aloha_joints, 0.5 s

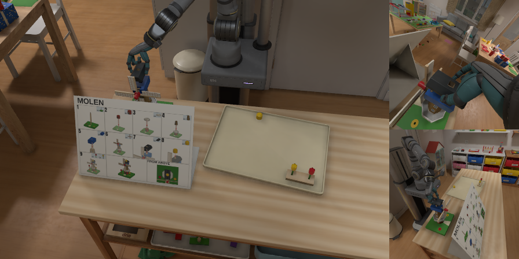R joints 3 -2 -30 112 -37 40 88, 406 -290 247, 34 -1 -94, -3 -100 0, 30, tips 14 10 104, 13 66 105, 6 38 53. Torso joints 498. Base. Camera 1363 127 1055, -65 -15 -75, -17 98 -5
[0.058, -0.041, -0.516, 1.950, -0.650, 0.705, 1.530, 0.37, 0.014, 0.010, 0.104, 0.013, 0.066, 0.105, 0.006, 0.038, 0.053, 0.498, 0.000, 0.000, 0.000]

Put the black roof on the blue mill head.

[0.064, -0.020, -0.518, 1.996, -0.675, 0.641, 1.563, 0.18, 0.015, 0.027, 0.102, 0.014, 0.050, 0.102, 0.006, 0.038, 0.053, 0.498, 0.000, 0.000, 0.000]
